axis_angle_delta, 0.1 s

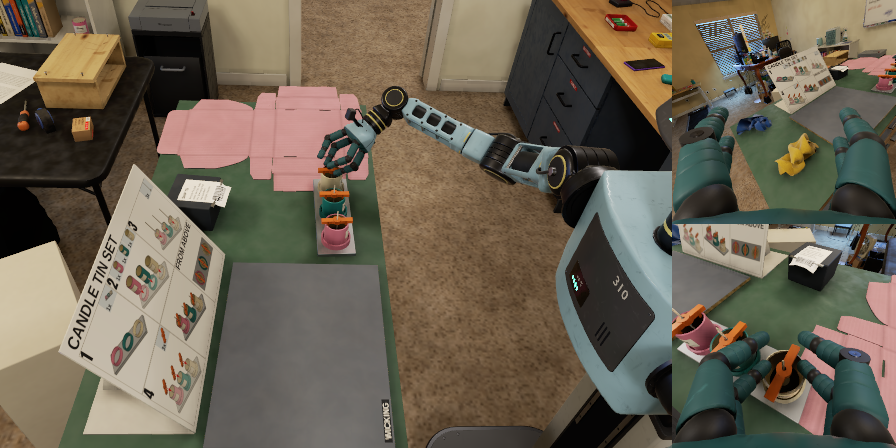R 502 -573 104, 73 41 -55, 49 -87 0, 29, tips 19 -23 131, 19 22 131, -19 23 131, -19 -23 131. L 381 307 286, 82 -55 -16, -58 -78 -25, 112, tips 19 66 131, 19 -66 131, -19 -66 131, -19 66 131. Base. Camera 557 478 920, -5 -71 -70, -100 3 5

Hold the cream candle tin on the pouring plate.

right position: -0.1 0.0 3.9; thumb: 0.0 0.0 0.0; index: 0.0 0.0 0.0; middle: 0.0 0.1 0.0; ring: 0.0 -0.1 0.0
left position: 0.0 0.0 0.0; rotation: -0.55 -0.84 0.04 0.1
base: 0.0 0.0 0.0
